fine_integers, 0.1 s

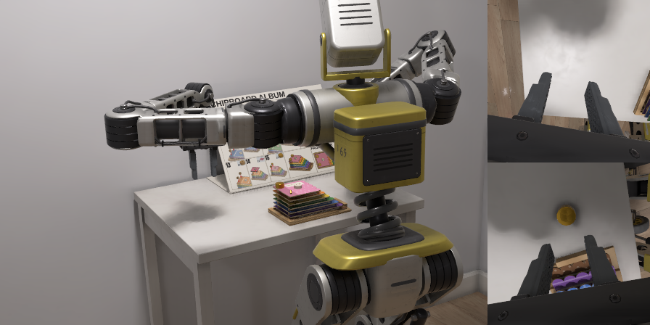R 301 -125 58, 0 0 -100, -100 -1 0, 37. L 324 297 144, 1 0 -100, 0 -100 0, 40. Base. Camera -1269 672 653, 92 -28 -29, -31 -95 -5
30077,-12510,5835,-22331,22076,41,3660,32368,29669,14387,-31411,-7,-92,4021,0,0,0

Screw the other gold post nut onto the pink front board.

29915,-14751,4735,-24774,19300,43,3660,32362,29651,14393,-31399,-8,-97,4021,-22,0,0
